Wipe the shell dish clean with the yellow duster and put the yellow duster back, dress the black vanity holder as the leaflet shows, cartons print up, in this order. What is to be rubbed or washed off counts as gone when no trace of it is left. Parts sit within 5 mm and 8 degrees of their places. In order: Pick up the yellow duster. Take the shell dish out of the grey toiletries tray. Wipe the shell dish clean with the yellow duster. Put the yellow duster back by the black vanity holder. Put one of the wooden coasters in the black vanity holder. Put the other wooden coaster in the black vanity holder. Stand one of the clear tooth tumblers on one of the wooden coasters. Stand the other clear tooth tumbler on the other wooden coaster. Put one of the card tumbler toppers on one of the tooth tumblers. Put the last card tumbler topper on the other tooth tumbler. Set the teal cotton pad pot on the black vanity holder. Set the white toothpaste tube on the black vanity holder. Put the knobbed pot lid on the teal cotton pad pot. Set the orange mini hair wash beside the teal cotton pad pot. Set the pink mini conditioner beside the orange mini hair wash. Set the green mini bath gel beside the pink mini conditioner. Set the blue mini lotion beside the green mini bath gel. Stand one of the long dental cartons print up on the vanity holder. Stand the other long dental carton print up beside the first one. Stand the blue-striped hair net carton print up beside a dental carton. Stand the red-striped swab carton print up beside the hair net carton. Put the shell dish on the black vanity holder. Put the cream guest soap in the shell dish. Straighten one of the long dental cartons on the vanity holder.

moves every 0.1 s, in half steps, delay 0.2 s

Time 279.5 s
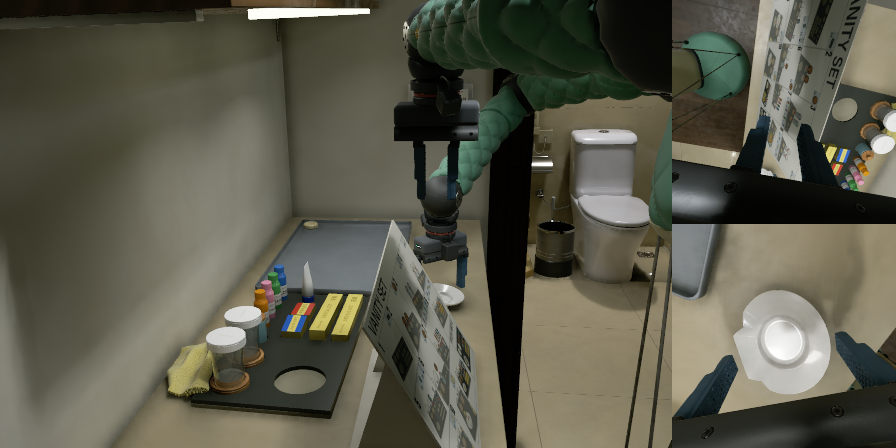C518 R552648578500600500590500544103e623552674 L532562467501600500402501521030e554498343

R502500499
hold
R504496499500500500492
hold
hold
R501498497500500500492
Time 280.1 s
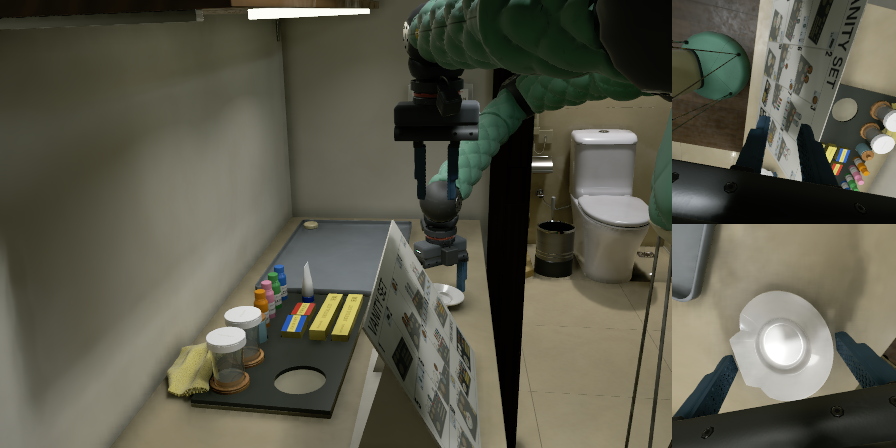C518 R553650578500600500590499544103e622554674 L533562467500600500402501521030e554498343

hold
hold
R501494497
R502484499
R501468497
R493446492
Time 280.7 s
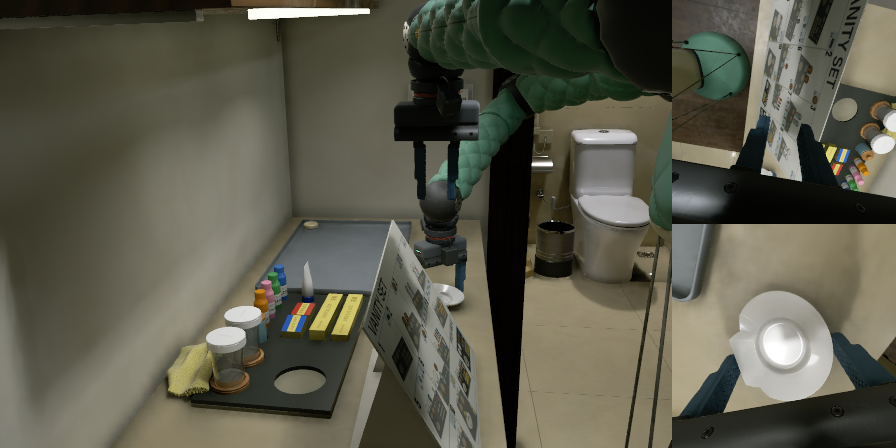C518 R552650578501600500590499544095e622554674 L532562467501600500402501521030e554498343

R480430486500504500500
R455440472500510500500
R431460458500514500500e431542470
R419482449500516500500e416554459
R415494449501518502500
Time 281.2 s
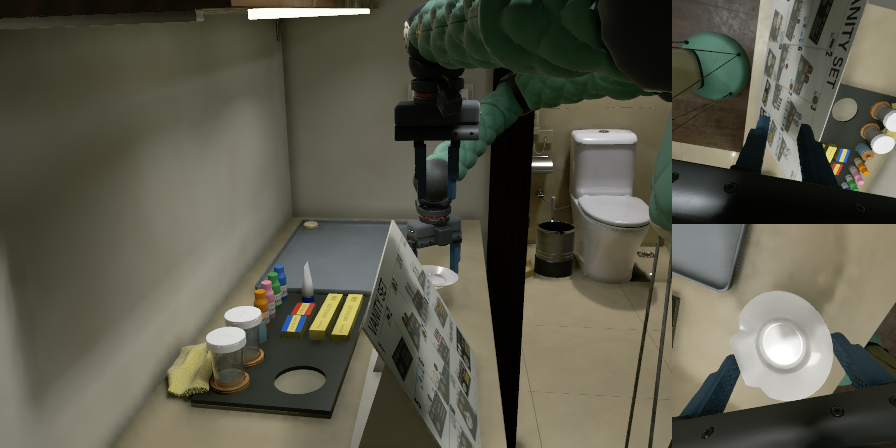C518 R547637574500600500591500541095e619552673 L533561467500600500402500521030e554498343

R414496447501518502500
R416496446501518502500
R418494441501518502500
R421494438501518502500
R423496431501518502500
